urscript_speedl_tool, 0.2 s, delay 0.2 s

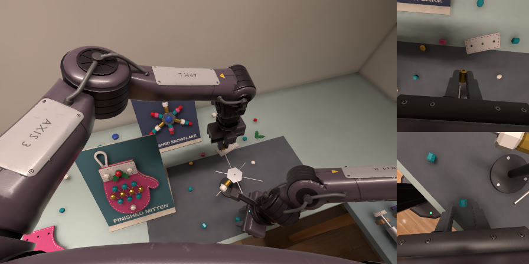R 135 663 136, -24 97 9, 34 0 94, 32. L 86 589 359, 0 100 0, 95 0 30, 12. Base. Head 2 54. Camera 1507, 0 82 58, 100 0 0

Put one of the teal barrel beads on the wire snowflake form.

speedl(in_tool([0.000, 0.000, 0.000, 0.00, 0.00, 0.00]), a=5) # right
rq_move(181) # right
speedl(in_tool([0.000, -0.005, 0.000, 0.00, 0.00, 0.00]), a=5) # left
rq_move(255) # left
set_base([0.000, 0.000, 0.00])
set_head([0.00, 0.00])
